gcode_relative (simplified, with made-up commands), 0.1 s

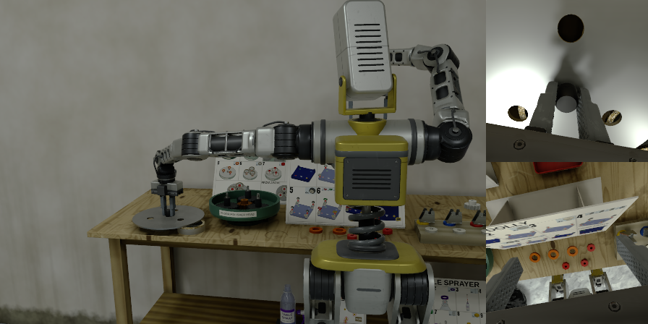R 479 -41 382, 1 0 -100, 0 -100 0, 110. L 333 690 45, 0 0 -100, -22 -98 0, 23. Base. Camera -1278 116 594, 96 17 -21, 17 -99 -3

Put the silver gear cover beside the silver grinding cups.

T2 G91 G1 X0.0 Y0.0 Z0.0 A0.0 B0.0 C0.0 S40.2
